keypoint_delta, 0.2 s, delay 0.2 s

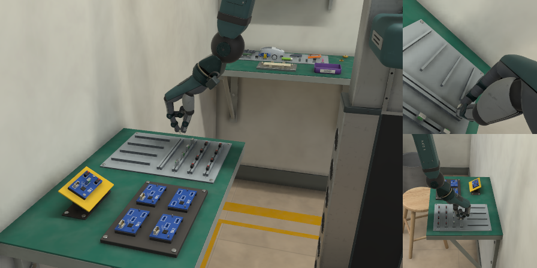R -52 379 884, 0 100 -1, -95 1 32, 0, tips 15 40 125, 16 55 126, 6 44 71. Base. Camera 427, 0 41 91, 100 0 0

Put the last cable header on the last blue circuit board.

R550500486521498494513501497t500502500i500498500m500500500 B500500500
